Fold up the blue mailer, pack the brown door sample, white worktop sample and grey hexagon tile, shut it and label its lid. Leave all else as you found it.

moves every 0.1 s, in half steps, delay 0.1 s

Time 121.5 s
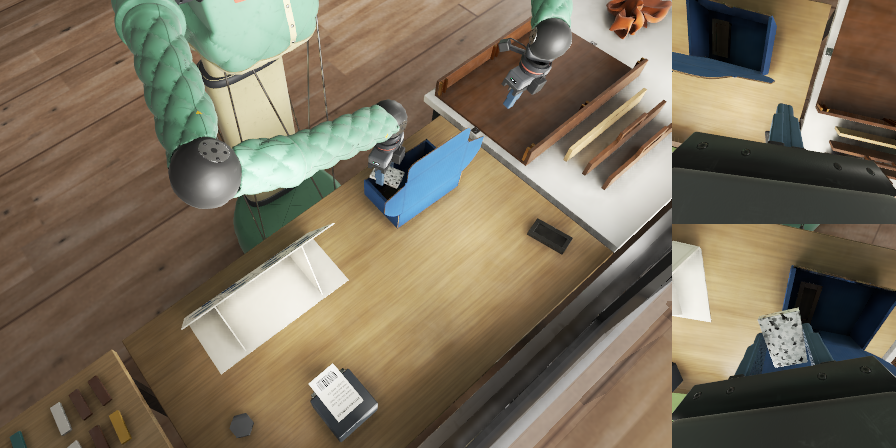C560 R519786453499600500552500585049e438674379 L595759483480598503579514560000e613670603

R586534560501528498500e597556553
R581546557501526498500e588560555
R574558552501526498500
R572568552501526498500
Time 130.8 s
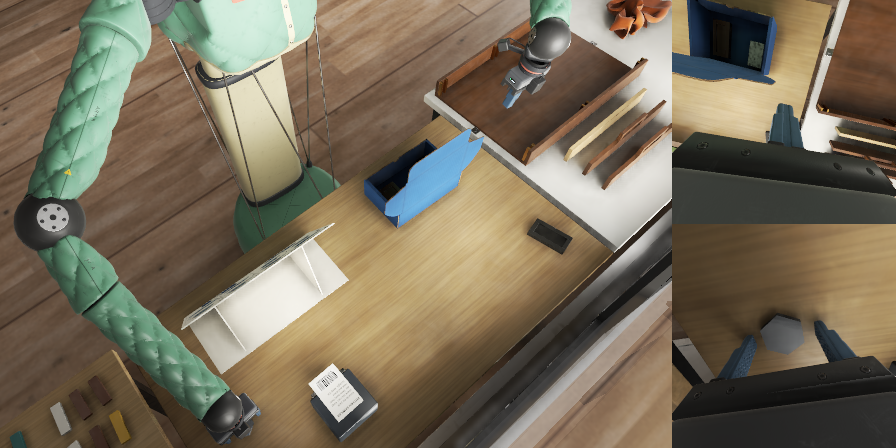C560 R421834300500600501574500568081e352700373 L595759483481598503579514560000e612670604

R497498501498500499460
R498496499498500499460
R497496501500500500460
R499496502
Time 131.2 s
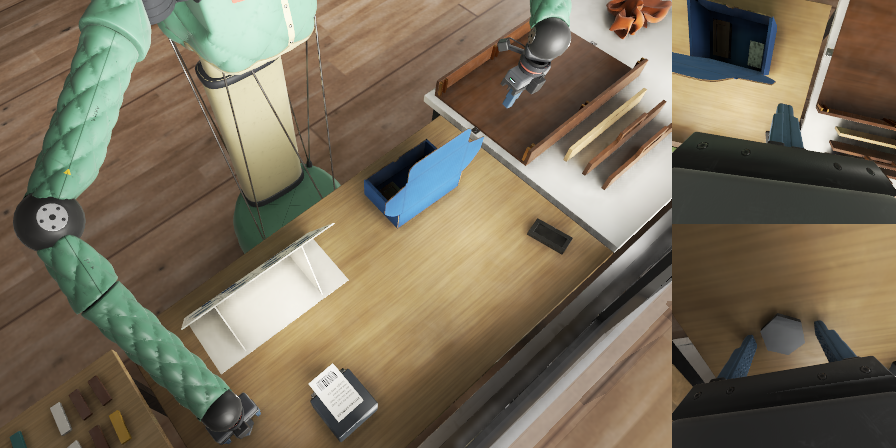C560 R421834300500600500574500568080e352700373 L595759483481598503579514560000e612670604

R499496502500500500473
hold
hold
R497486501e521502494
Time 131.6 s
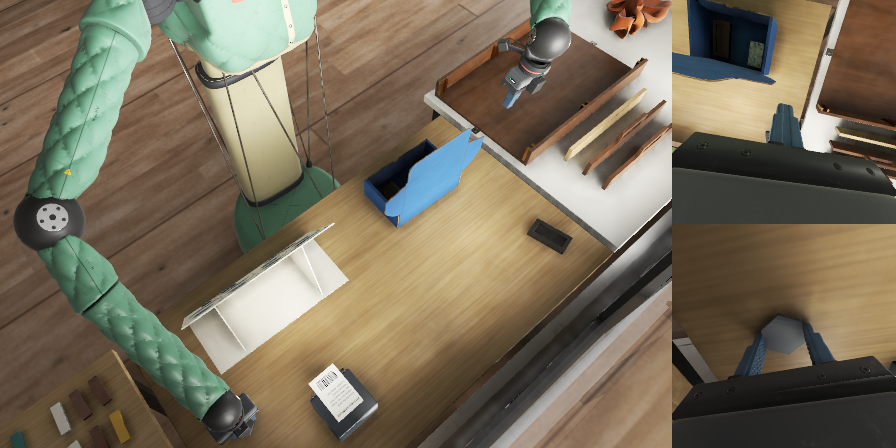C560 R421834300500600500574500568051e352700373 L595759483481598503579514560000e612670604

R497470501
R499440502
R499424504
R499444504
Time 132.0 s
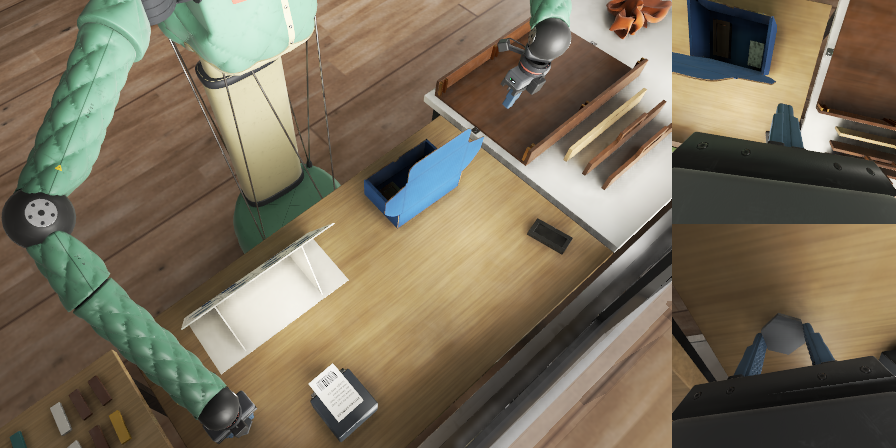C560 R421826300500600500574500568051e349695372 L595759482481598503579514560000e612671604

hold
hold
R500498500
hold
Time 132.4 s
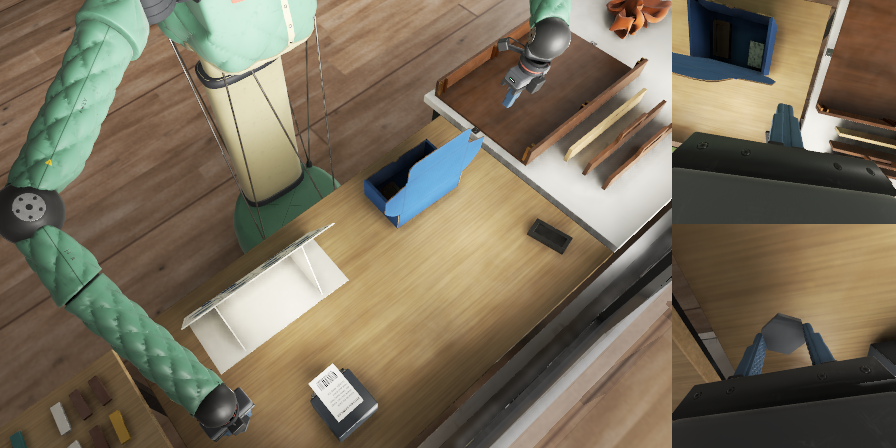C560 R421822300500600500574500568051e347692372 L595759483481598503579514560000e612671604

hold
hold
R497494503
hold
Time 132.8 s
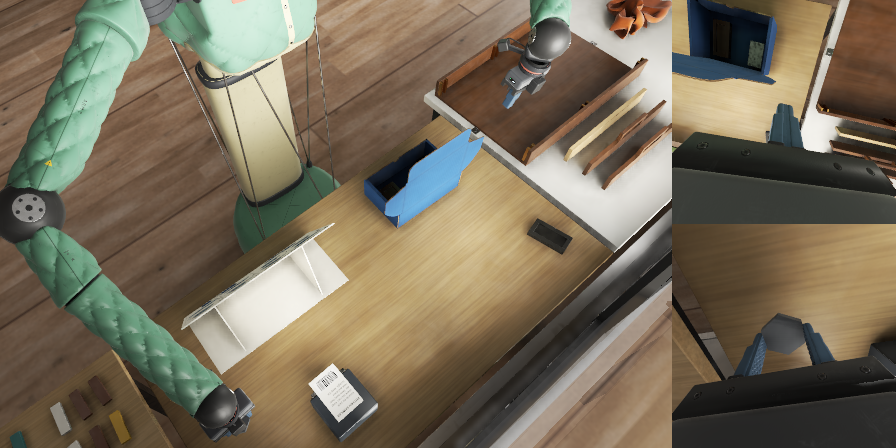C560 R421822300500600500574500568051e346692373 L595759483481598503579514560000e612671604

hold
hold
R515462526e511482493
R532426552e493456496
R539406564e486450498
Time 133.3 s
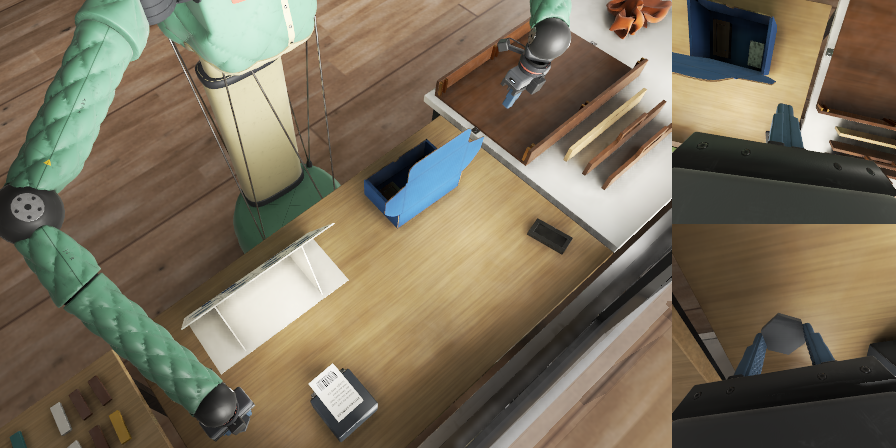C560 R423817303500600500574500568051e344686372 L595759482481598503579514560000e612671604

R538408566500502500500e490456499
R539408564
R541410563
R541412563502502501500
